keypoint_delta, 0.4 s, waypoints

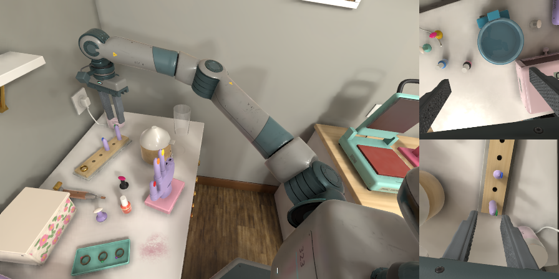R -299 461 585, 1 100 0, -93 1 37, 38. L -341 324 -227, 0 100 0, 20 0 98, 128. Base. Camera 593, 8 67 74, 99 -12 0

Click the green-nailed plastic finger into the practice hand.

R493585501498501500498501499 L501500500499499500499499500 B500500500
